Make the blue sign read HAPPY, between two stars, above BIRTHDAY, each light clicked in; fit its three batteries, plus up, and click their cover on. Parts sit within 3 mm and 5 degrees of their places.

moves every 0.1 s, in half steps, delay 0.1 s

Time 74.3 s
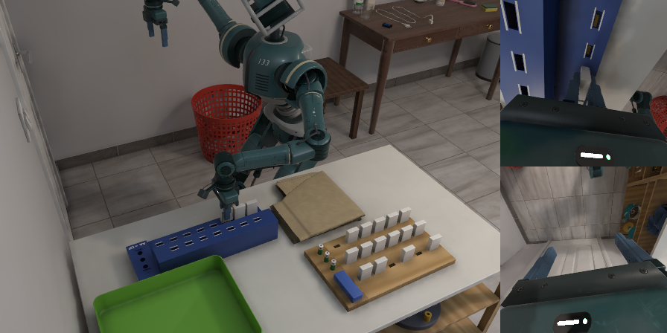C538 R406687693500600501557501418110e439648759 L477774536499600500455500589015e549714555

L500538500
hold
hold
L500514500
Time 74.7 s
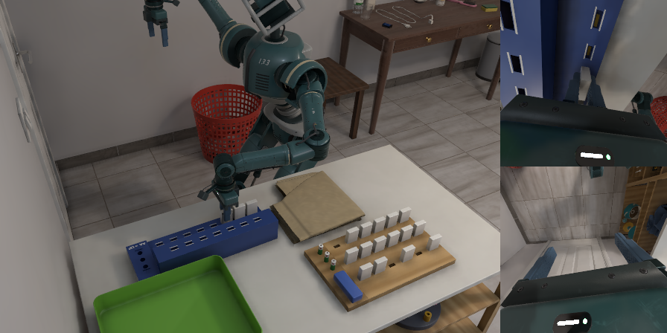C538 R407687694500600501557501418110e439648759 L477775536499600499455500589015e549715555

L500502500502500500510
L498500500
hold
hold
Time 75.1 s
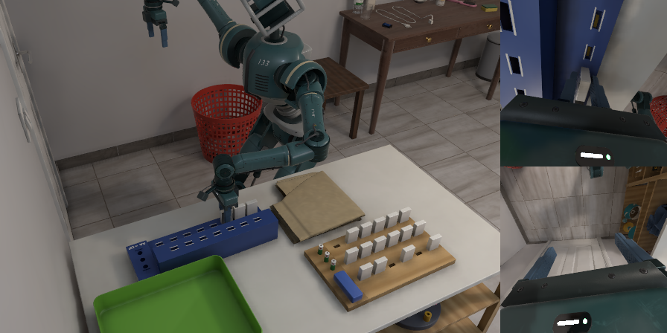C538 R406687693500600501556501417110e439648759 L476775536500600500455500589025e549715555

L502494500
L502476500
L502452500
L508426499
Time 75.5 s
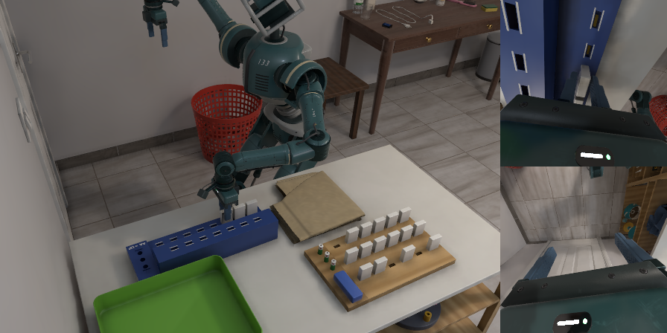C538 R406687693500600501557501418110e439648759 L477772536500600500455500589025e549714555

L524412496
L551428490
L580452484500500498507
L594480481
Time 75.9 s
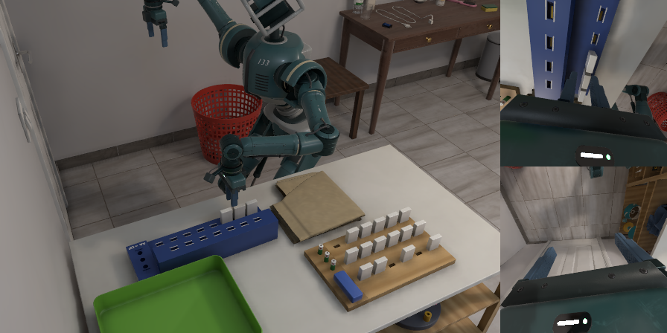C538 R406687693500600501557501418110e439648759 L485756534499600500455500589025e555709555

L600496481500500500500
L602502480
L600502481
L602504480
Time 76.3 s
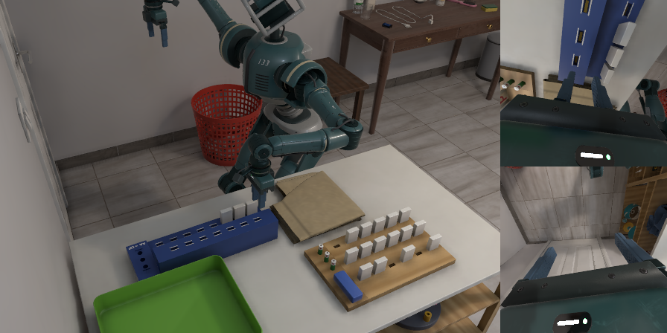C538 R406687693500600501557501418110e439648759 L507754530500600500455500589032e573706558

L602504478
L602504478
L602504480
L602504480
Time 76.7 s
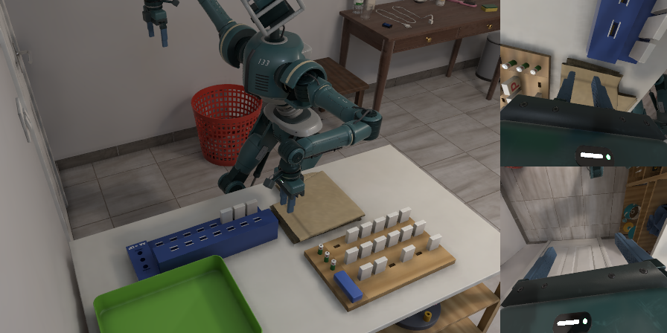C538 R406687693500600501557501418110e439648759 L529755525500600500455500589032e590702566

L602502480e550488539
L604502480500502498500e549492543
L600502479
L602504478
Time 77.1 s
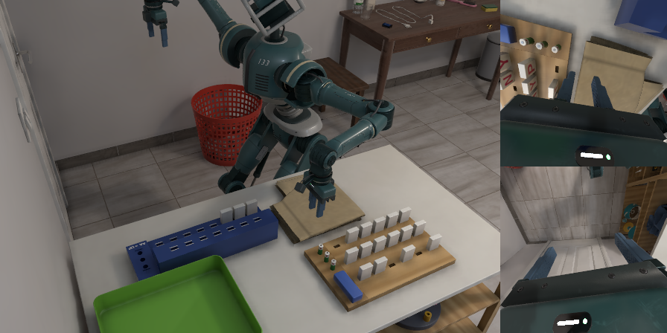C538 R406687693500600501557501418110e439648759 L552756521500600500456500590032e601699575

L600506481
L598514481
L588524482498500500500
L557536489e510502511
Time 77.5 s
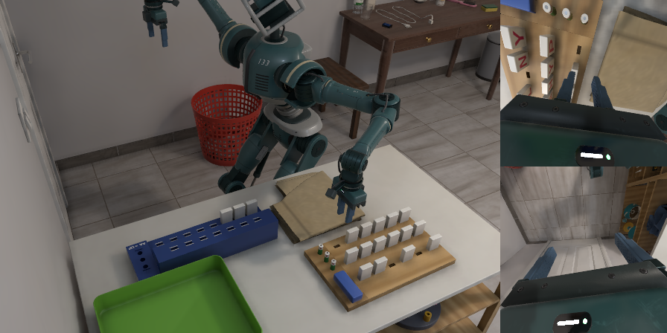C538 R406687693500600501557501418110e439648759 L573758517500600500456500590032e608696582

L526544496e502510500
L504530497
hold
hold
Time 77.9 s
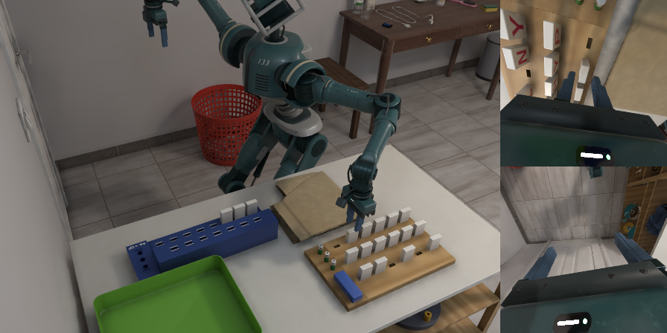C538 R406687693500600501557501418110e439648759 L579765516500600499456501590032e609697584

hold
L500524500
L500550500502500500489
L500560500
L500554500500498498500
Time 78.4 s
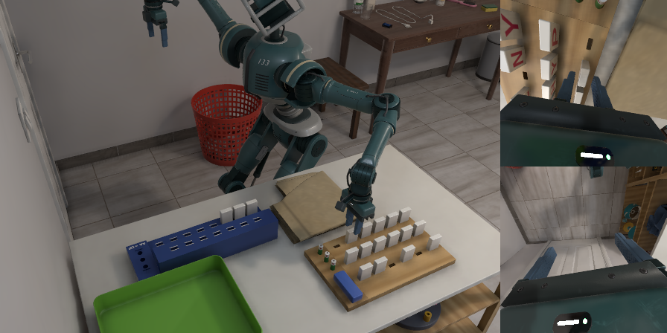C538 R406687693500600501557501418110e439648759 L579770516500600500456500590029e608697583

L500530500
L500510500500500500500
hold
L500500500500500500479
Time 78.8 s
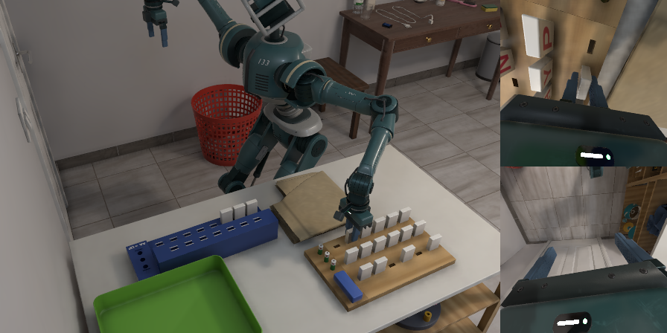C538 R406687693500600501557501418110e439648759 L579777516501600500455500589021e606698581

hold
hold
hold
L500496500
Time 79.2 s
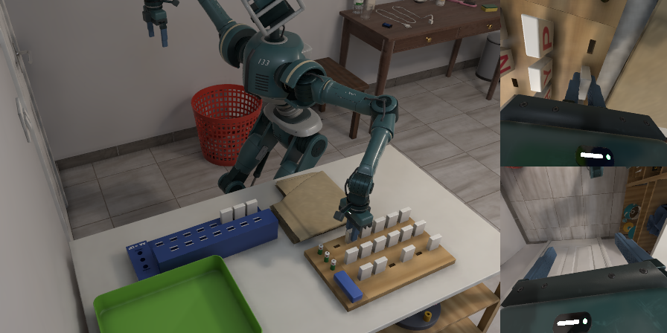C538 R406687693500600501557501418110e439648759 L579778516501600500455500589015e606698581

L500476500
L496454501
L476436504
L451430508
